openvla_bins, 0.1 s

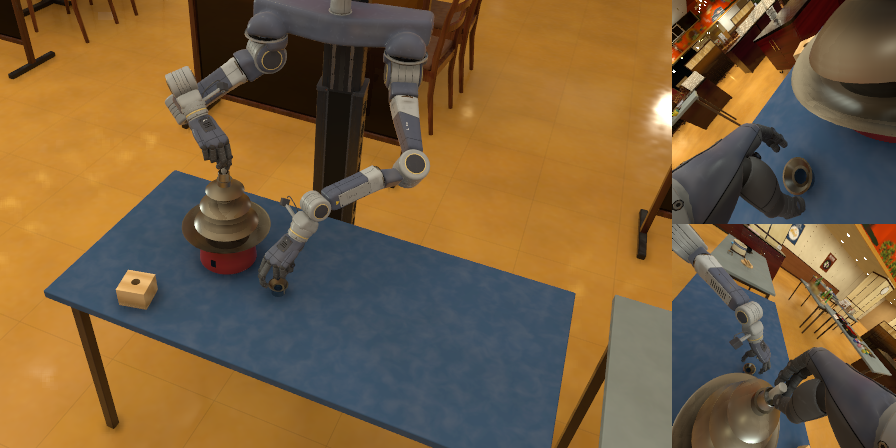R -309 -161 1717, 5 80 60, 63 44 -64, 1, tips 15 37 124, 23 60 126, 6 45 122, -11 43 55, -23 42 51. L -165 145 1796, -6 77 64, 76 -37 53, 75, tips 15 -2 124, 23 -91 126, 6 -92 125, -10 -40 66, -21 -39 59. Base. Camera 1338, 6 -76 -64

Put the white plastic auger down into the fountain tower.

128 128 128 128 131 130 0 126 123 130 129 133 130 128 128 128 128 128 128 128 128 128 128 133 132 127 126 129 184 128 125 128 128 128 128 128 129 128 128 128 128 128 128 128 128 128 128
